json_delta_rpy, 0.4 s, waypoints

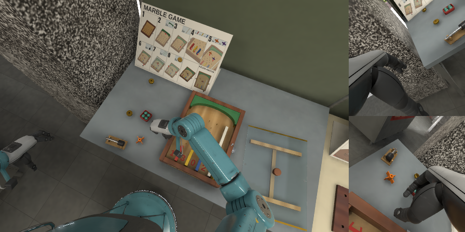R 416 -197 81, 1 0 -100, 52 85 0, 18, tips 15 24 125, 15 70 126, 6 44 74. L 371 241 127, 0 0 -100, -95 32 0, 96, tips 15 12 123, 21 -106 124, 4 -106 125. Base. Camera 183 -222 808, 39 -5 -92, -9 -100 1

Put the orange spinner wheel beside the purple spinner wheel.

{"right": {"position": {"x": 4.9, "y": 94.6, "z": -13.9}, "rotation": {"roll": 0.4, "pitch": 0.6, "yaw": 17.9}, "thumb": {"thumb_x": 0.3, "thumb_y": 0.5, "thumb_z": 0.0}, "index": {"index_x": -0.3, "index_y": -0.3, "index_z": 0.0}, "middle": {"middle_x": -0.1, "middle_y": 0.2, "middle_z": 0.4}}, "left": {"position": {"x": 0.2, "y": 0.0, "z": 0.1}, "rotation": {"roll": -0.1, "pitch": 0.0, "yaw": 0.0}}, "base": {"forward": 0.3, "left": 0.0, "turn_left": 0.0}}
